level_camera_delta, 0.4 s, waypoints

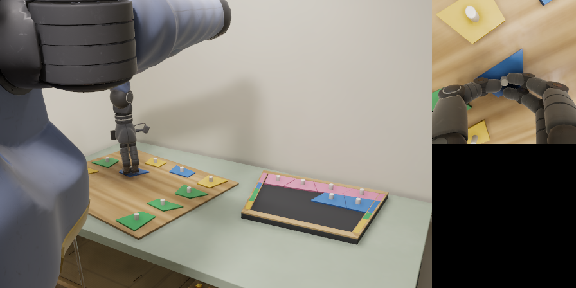R -308 585 1386, 3 100 -4, 36 -5 -93, 4, tips 0 -15 158, 15 14 160, -15 9 159. Base. Camera 600, 0 33 94, 100 0 0

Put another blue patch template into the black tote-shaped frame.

R515470495500500500496t500505498i500495498m500497499 B500500500
